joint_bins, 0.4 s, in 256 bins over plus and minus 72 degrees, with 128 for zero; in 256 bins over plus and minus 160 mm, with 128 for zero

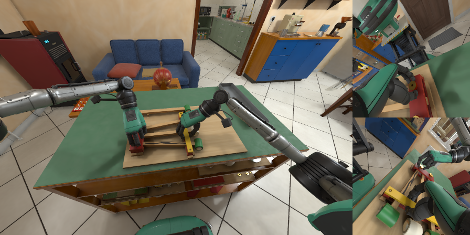R joints 42 42 -36 103 85 -80 -52, 454 -114 53, 0 5 -100, -1 100 5, 18, tips 15 32 124, 23 64 125, 7 64 126, -10 43 56, -22 42 51. L joints 98 28 -105 74 128 -96 -122, 452 110 66, -4 -1 -100, 97 24 -4, 25, tips 15 -27 124, 24 -67 125, 6 -67 125, -10 -40 66, -22 -39 59. Torso joints 231. Base. Head -8 37. Camera 147 -13 484, 70 -11 -71, -14 -99 2

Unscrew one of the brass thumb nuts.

128 128 128 128 128 128 128 8 128 128 128 128 128 128 128 128 128 128 128 128 128 128 128 128 148 129 146 134 159 170 15 129 120 126 127 130 127 128 132 127 128 128 126 128 128 127 129 128 128 128 128 128
